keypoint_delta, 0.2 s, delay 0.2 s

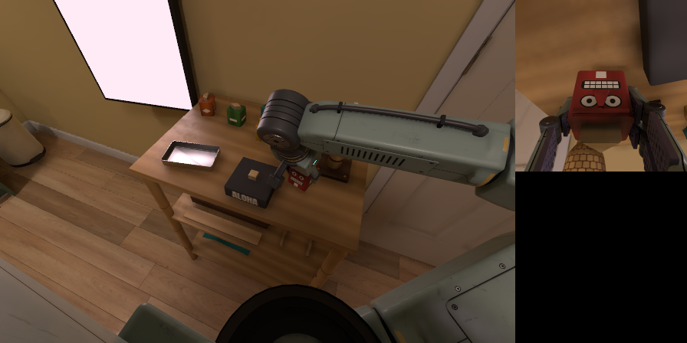R 114 423 368, 30 88 35, -76 0 65, 53. Base. Camera 505, 0 75 66, 100 0 0

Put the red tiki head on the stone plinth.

R461478501479501535476501496
